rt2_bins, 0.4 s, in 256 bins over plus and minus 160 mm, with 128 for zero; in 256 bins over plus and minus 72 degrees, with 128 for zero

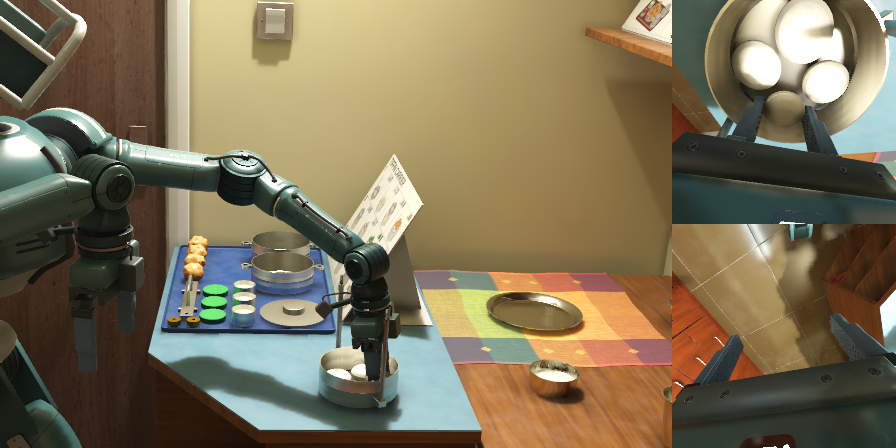R 332 -259 275, 1 1 -100, 0 100 1, 110. L 632 206 37, 17 -2 -99, 15 99 0, 47. Base. Camera 786 -1288 797, -15 94 -31, 98 18 5

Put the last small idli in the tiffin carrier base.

0 128 128 128 128 128 128 0 128 128 116 128 128 128 152 128 128 128
